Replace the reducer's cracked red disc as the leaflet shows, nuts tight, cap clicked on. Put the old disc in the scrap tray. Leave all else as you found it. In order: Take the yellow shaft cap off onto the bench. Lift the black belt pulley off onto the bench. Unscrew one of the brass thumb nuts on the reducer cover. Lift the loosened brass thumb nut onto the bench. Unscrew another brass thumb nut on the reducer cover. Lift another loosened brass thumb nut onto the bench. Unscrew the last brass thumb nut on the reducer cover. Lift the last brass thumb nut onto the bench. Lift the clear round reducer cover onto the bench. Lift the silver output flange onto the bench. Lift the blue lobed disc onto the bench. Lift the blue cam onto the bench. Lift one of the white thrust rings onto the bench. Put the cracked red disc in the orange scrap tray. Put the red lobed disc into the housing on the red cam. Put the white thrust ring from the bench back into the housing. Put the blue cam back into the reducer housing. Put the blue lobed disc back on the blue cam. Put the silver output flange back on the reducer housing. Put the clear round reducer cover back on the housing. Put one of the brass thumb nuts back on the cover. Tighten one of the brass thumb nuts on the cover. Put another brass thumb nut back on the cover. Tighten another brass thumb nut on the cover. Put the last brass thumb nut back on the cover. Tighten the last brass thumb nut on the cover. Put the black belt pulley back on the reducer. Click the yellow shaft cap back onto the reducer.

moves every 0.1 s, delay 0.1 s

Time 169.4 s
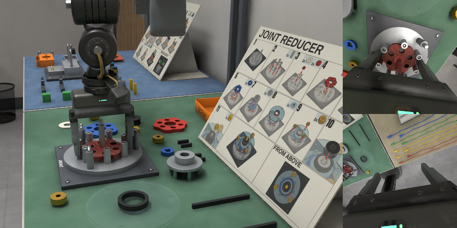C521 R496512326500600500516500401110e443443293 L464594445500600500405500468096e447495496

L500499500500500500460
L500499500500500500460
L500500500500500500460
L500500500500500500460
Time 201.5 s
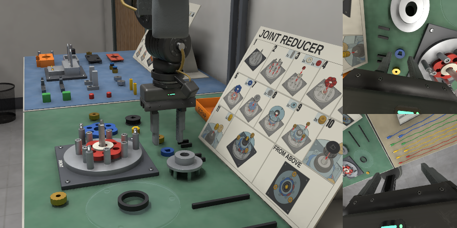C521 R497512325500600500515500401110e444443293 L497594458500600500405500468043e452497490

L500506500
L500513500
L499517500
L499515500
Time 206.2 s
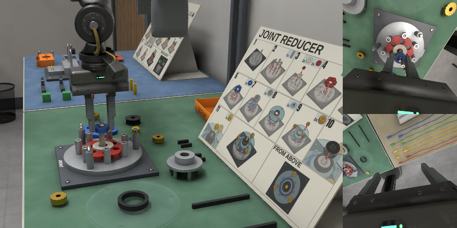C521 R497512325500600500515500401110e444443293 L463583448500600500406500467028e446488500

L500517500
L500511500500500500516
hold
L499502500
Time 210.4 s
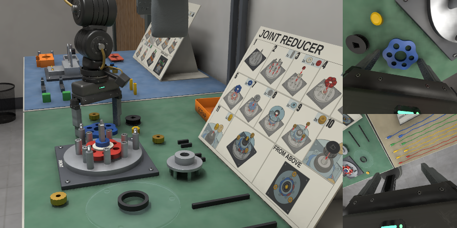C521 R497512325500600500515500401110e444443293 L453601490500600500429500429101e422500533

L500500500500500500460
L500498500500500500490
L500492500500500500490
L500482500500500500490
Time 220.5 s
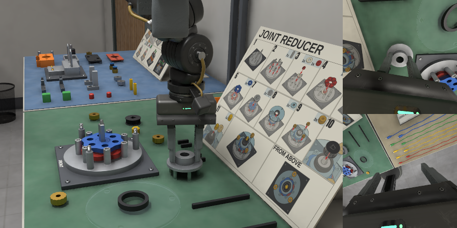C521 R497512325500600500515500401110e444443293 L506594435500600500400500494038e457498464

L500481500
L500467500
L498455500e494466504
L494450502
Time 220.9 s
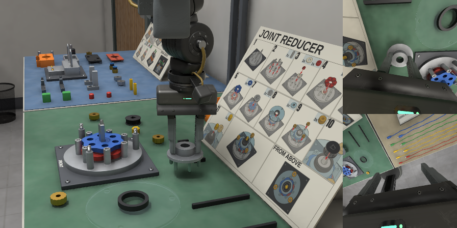C521 R497512325500600500515500401110e444443293 L506587435500600500400500494038e457493465

L487453504
L474463508
L462476511
L454488514
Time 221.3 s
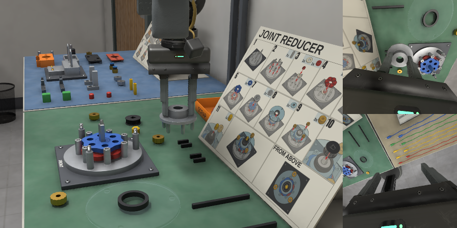C521 R497512325500600500515500401110e444443293 L500568437500600500400500494038e453478472

L450496516e485488541
L447499516e484490539
L448500515e485494535
L453500513e487497528
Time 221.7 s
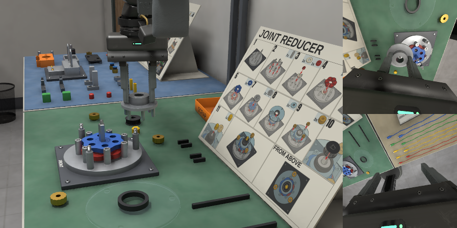C521 R497512325500600500515500401110e444443293 L480565443501600500400501494038e446473489

L461502511e489498523
L474507507
L486510504
L495508501
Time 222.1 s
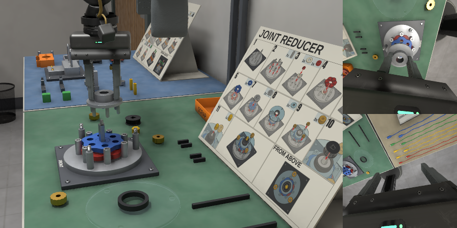C521 R497512325500600500515500401110e444443293 L465566447500600500400500494038e442472498

hold
hold
L499499500
hold
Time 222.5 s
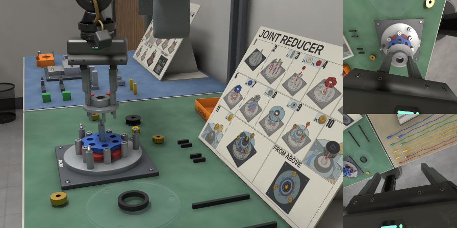C521 R497512325500600500515500401110e444443293 L463568447500600500400500494038e442473499

hold
L500507500500499500500
L500515501
L500521501500499500500
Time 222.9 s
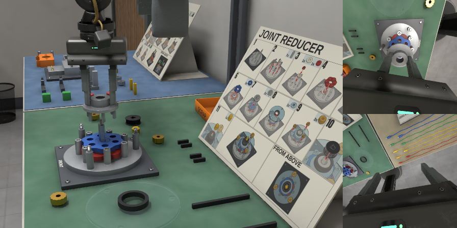C521 R497512325500600500515500401110e444443293 L463569448500600500400500493038e442474499

L500522500
L500519500
L499516500
L499513500
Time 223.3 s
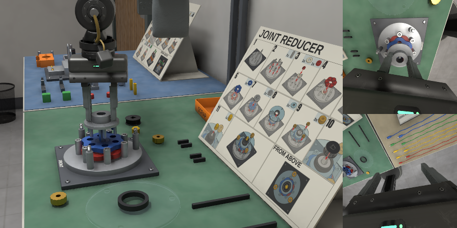C521 R497512325500600500515500401110e444443293 L463578448500600500400500492038e445481499

L500511500
L500506500
hold
hold
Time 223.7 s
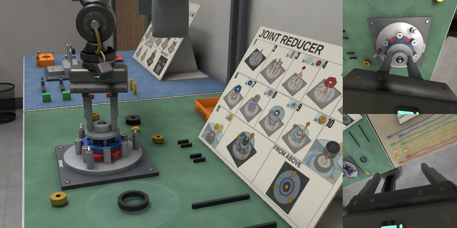C521 R497512325500600500515500401110e444443293 L463583448500600500400500492038e446484498

hold
hold
L500502500
L500505500
L500506500500501499500
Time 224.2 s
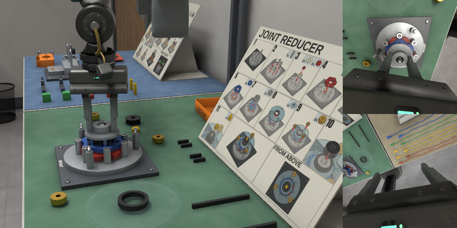C521 R497512325500600500515500401110e444443293 L463583448500600500400500492038e446485498

L500505500
L500506500e501501499
L499507500
L500504500
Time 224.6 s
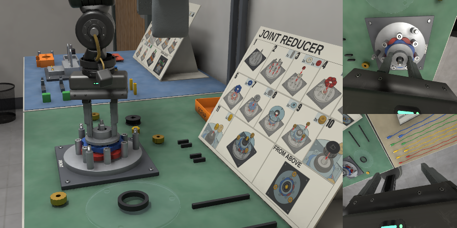C521 R497512325500600500515500401110e444443293 L463586448501600500400501493038e447486498

hold
L500500500
hold
L499500500500500500518
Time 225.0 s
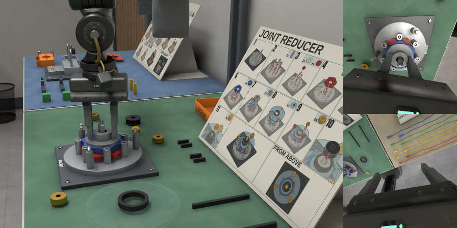C521 R497512325500600500515500401110e444443293 L463587448501600500400501493038e447487498

L500500500
L500499500
L500492500
L500483500
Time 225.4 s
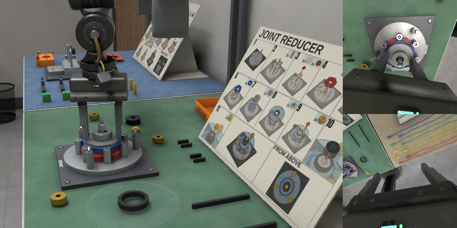C521 R497512325500600500515500401110e444443293 L463587448500600500400500493056e447487498

L500474499
L501469497500500501514
L505474489
L510483478
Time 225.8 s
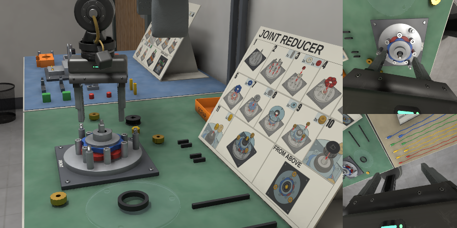C521 R497512325500600500515500401110e444443293 L464576447500600500400500493070e445480498

L516493465e512494465
L521498455e515498456
L522500450e515501452
L522500449
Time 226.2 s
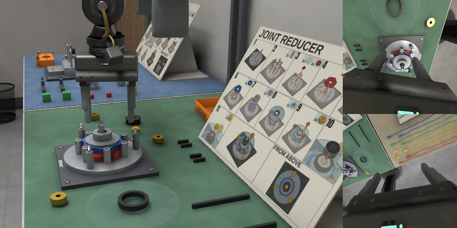C521 R497512325500600500515500401110e444443293 L471573432499600500400499493070e449477486

L522502451
L522507453
L518518461
L514529470
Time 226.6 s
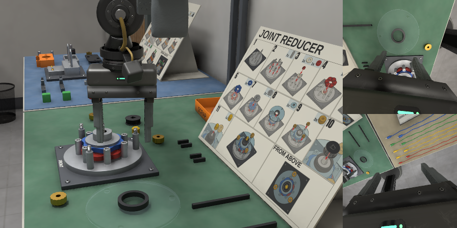C521 R497512325500600500515500401110e444443293 L480575412499600500400499493070e454480464

L508538483
L503540494e505528489
L500534500e503520496
L500523501e502515499
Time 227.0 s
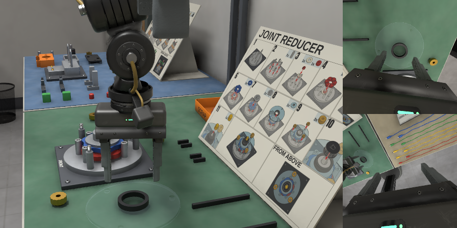C521 R497512325500600500515500401110e444443293 L483590405499600500400499493070e457492454

L500511501e501509500
L500504500e500502500
Le500499501
hold
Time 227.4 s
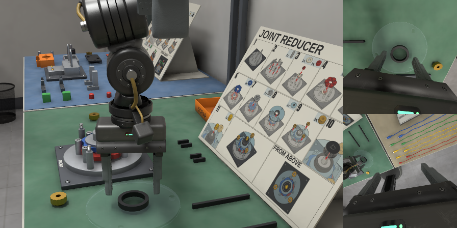C521 R497512325500600500515500401110e444443293 L483595405500600500400500493070e457495453

hold
hold
hold
L500505501
L500510501
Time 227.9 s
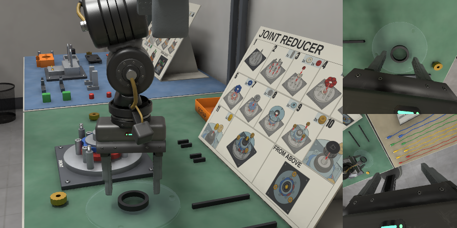C521 R497512325500600500515500401110e444443293 L483595405500600500400500493070e457495453

L500512500
L500510500
L499507500
hold
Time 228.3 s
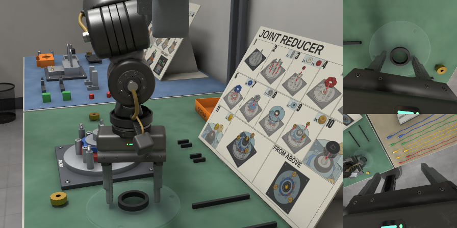C521 R497512325500600500515500401110e444443293 L483599406500600500400500493070e457499452

hold
L500499500500500499460
L500499500500500499460
L500500500500500500460
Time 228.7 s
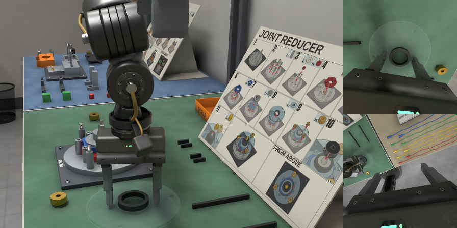C521 R497512325500600500515500401110e444443293 L483600405500600500400500493061e457499452

L500500500500500500460
L500498500500500500490
L500490500500500500490
L500479500500500500490
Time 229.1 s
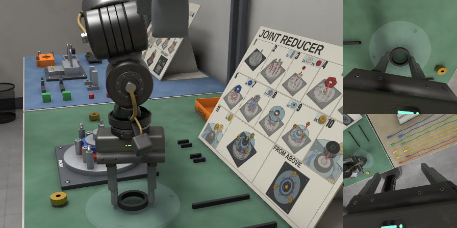C521 R497512325500600500515500401110e444443293 L483599405500600500400500493051e457499453

L500464500
L499453502
L496448508e493461513
L491453517e492463521
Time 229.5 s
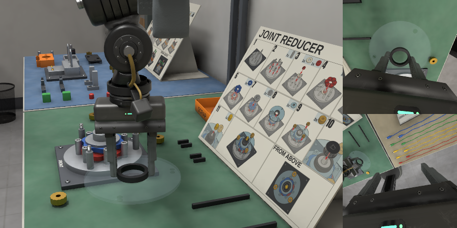C521 R497512325500600500515500401110e444443293 L483586406501600500400501493051e456490455

L485466531e492472535
L480480543500500501500e492483547
L477492551e490489553
L476497554e488493554
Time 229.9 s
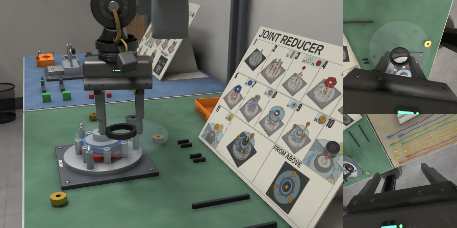C521 R497512325500600500515500401110e444443293 L476571419501600500400501493051e453478468

L476500553e485495553
L476501551e483497551
L479502542
L484505532
